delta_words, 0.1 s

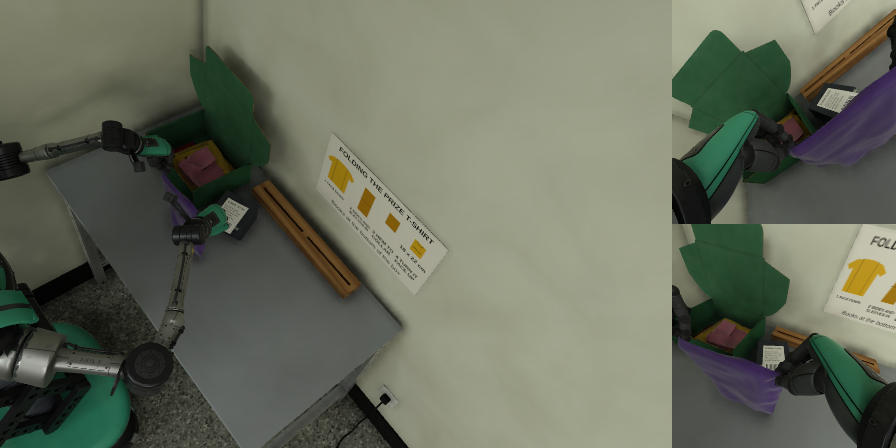R -119 1301 831, -28 88 37, 73 -6 68, 0, tips 14 40 125, 21 50 126, 5 49 125, -13 47 122, -28 49 109. L -258 1300 985, 4 100 3, -80 5 -60, 0, tips 14 -53 119, 27 -51 125, 3 -57 126, -12 -49 122, -27 -50 109. Base. Camera 1534, 16 82 54, 98 -19 0

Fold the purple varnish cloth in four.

R left 11 down 13 near 12 tipaway 2 tipright 1 open 1t506538481i497479490m500491495r500500500 L left 13 down 13 near 10 tipaway 1 tipright 2t505482489i492514493m501511495r500500500l500500500
